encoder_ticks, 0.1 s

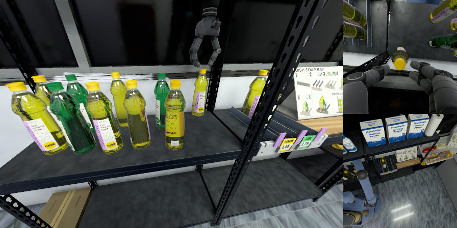R joints 151 -5 -144 68 -71 76 28, 802 19 299, 1 -1 -100, -43 90 -1, 50, tips 0 -37 176, 15 35 178, -15 36 178. Torso joints 266. Base. Head 14 29. Camera 143 21 349, 85 22 -48, 25 -97 0
3765,1988,406,2818,1242,2912,2367,50,0,-37,176,15,35,178,-15,36,178,266,0,0,2048,2211,2373

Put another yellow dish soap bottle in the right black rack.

3763,1993,413,2823,1241,2904,2371,50,0,-38,176,15,35,178,-15,36,178,266,0,0,2048,2211,2373
